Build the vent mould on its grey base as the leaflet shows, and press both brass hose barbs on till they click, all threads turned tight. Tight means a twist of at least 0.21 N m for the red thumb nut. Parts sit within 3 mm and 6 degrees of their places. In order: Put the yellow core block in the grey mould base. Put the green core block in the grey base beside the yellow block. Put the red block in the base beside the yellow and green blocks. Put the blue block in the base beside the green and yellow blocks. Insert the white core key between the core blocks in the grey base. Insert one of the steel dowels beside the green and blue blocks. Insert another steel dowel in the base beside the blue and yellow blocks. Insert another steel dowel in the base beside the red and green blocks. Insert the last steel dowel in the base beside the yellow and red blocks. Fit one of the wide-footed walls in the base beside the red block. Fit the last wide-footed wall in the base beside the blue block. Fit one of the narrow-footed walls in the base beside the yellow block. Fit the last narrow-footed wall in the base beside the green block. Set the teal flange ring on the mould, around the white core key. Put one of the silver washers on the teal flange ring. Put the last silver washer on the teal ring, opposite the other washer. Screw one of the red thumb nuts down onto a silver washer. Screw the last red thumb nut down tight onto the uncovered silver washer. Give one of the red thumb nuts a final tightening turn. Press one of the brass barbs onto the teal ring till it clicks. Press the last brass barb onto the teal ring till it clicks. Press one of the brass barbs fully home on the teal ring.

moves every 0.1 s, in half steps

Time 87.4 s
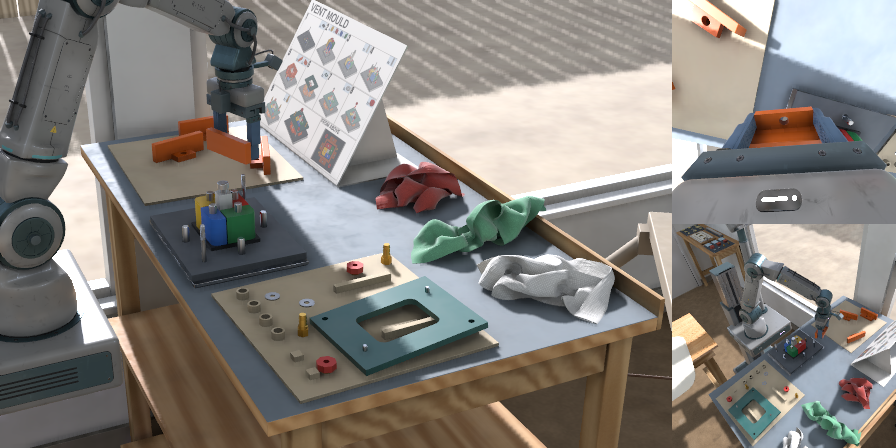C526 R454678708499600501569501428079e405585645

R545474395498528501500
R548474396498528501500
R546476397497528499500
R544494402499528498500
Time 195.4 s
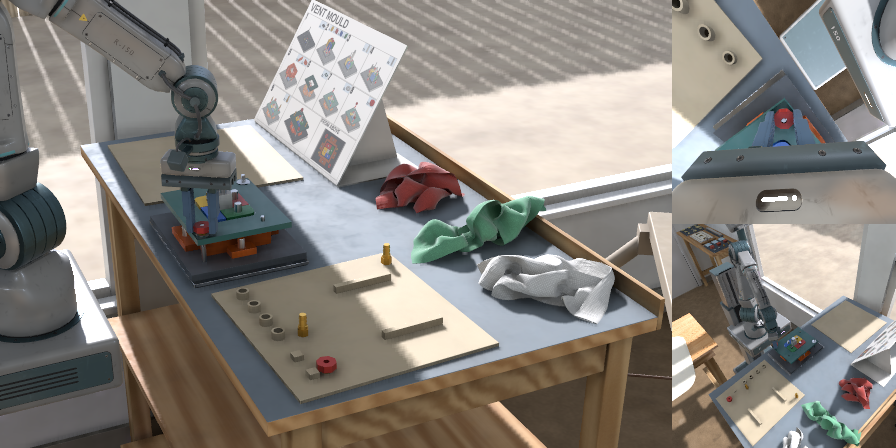C526 R444686642500600500401500517026e372579631

hold
hold
R502498504501500497510
hold
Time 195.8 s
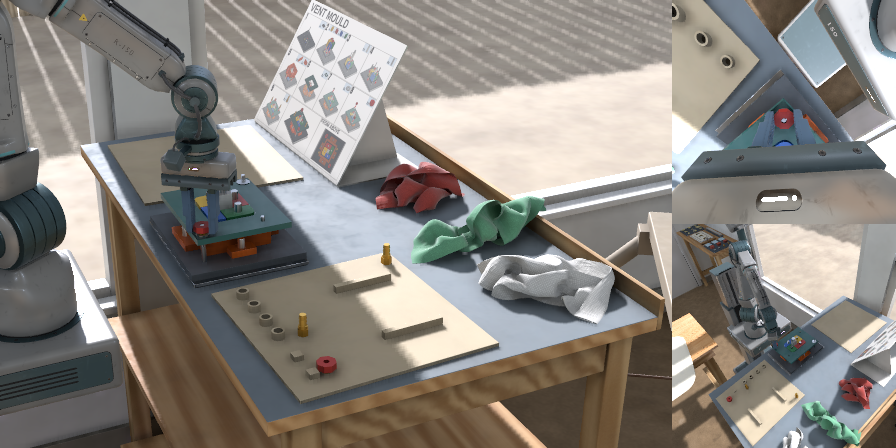C526 R444686642500600500402500520036e372579631

hold
hold
R500496500
R501476497
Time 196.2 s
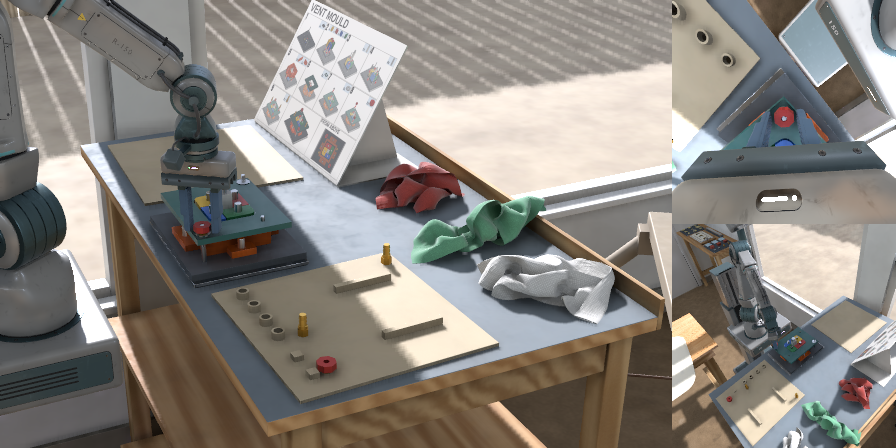C526 R444686643501600500402501520036e371579632

R505454491500502500500e472504521
R521448469500506500500e489502514
R541460440500512500506e519498494
R558486413501514502500e553494468
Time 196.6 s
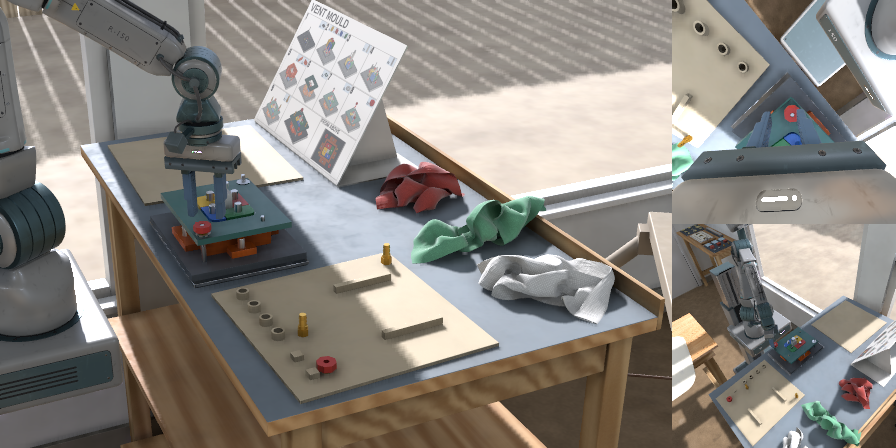C526 R448677637501600500403501524042e369579634

R564506402498514501500
R565518399498514501500
R567520400500514500500
R567520400500514500500
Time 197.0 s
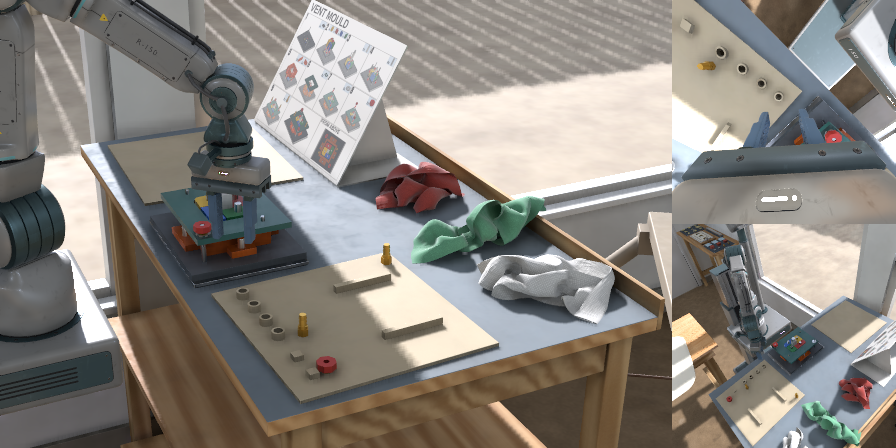C526 R461679617500600500406500533042e384578622

R567518400499514498500
R567518400499512498500
R567518398499514498500
R567518398498514501500
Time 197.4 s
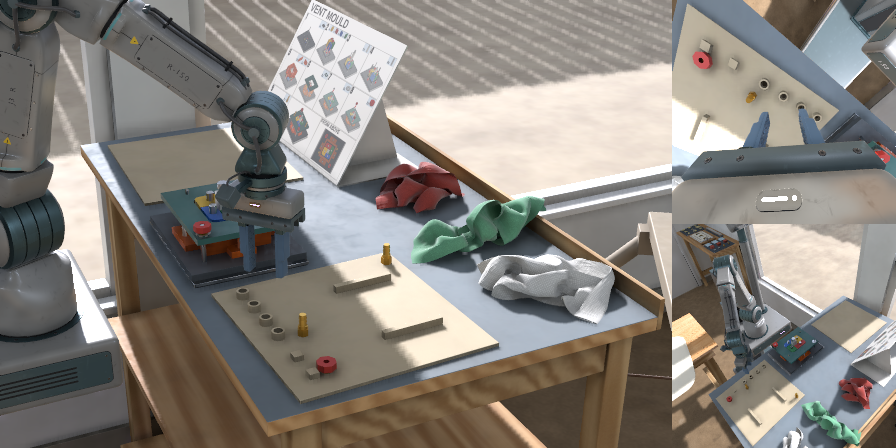C526 R474683597500600501409500542042e398581608

R567518400498514501500e562532429
R568518402499514498500e560536428
R566520401499514498500
R560524408499514498500
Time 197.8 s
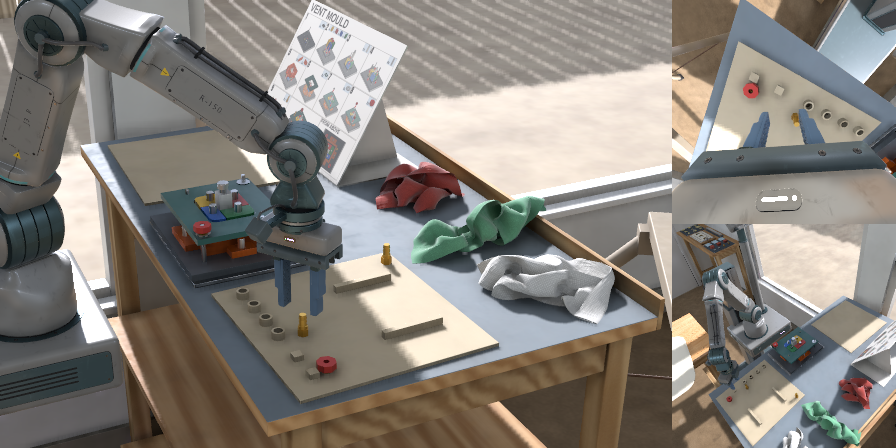C526 R488687577500600500414500551042e411588593

R552532425500510500500
R535538452500508500500
R515536476
R505522496497502499500
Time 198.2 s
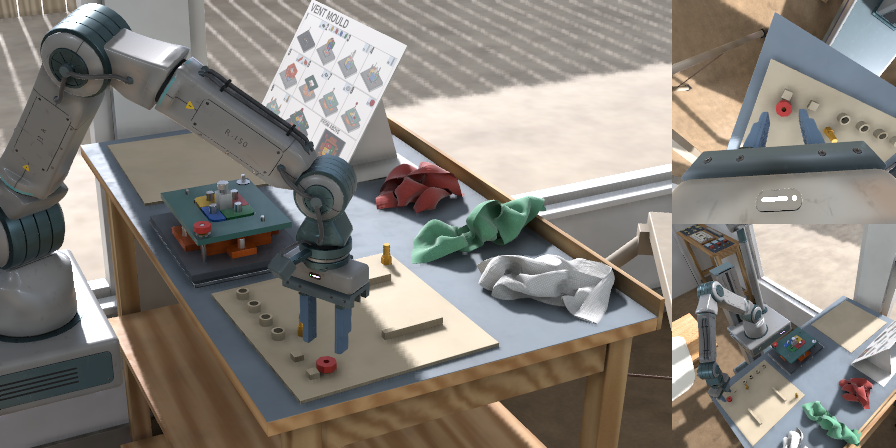C526 R495694565500600501417499556042e419595586

R500510500
hold
hold
hold
R501518502502498499500
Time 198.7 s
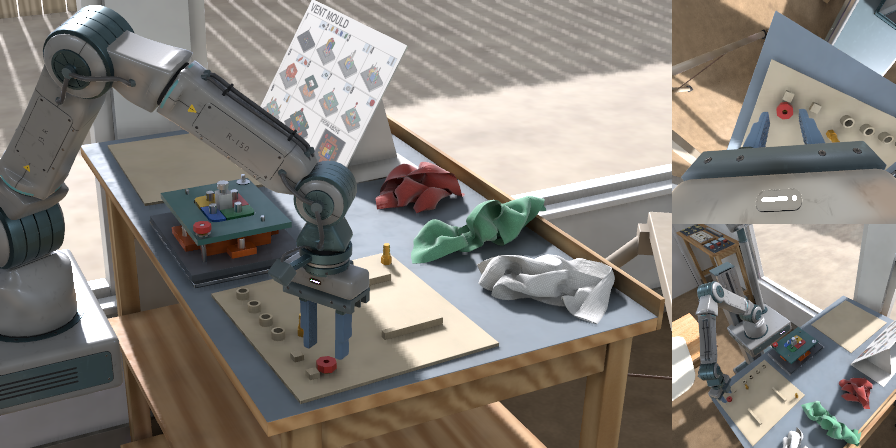C526 R495695565500600500417500556042e420595586

R500536504
R500542504e511514484
R502532504
R500518500
